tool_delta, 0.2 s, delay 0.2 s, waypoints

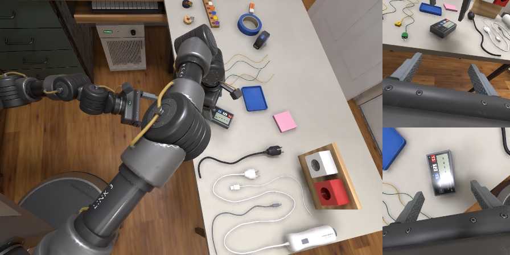R 189 676 345, 29 95 -9, -38 3 -93, 92. L -3 705 317, 93 37 3, 3 -2 -100, 92. Camera 767, 15 92 35, 99 -16 0

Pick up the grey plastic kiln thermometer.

R483488529495499503500 L498512524506498499500
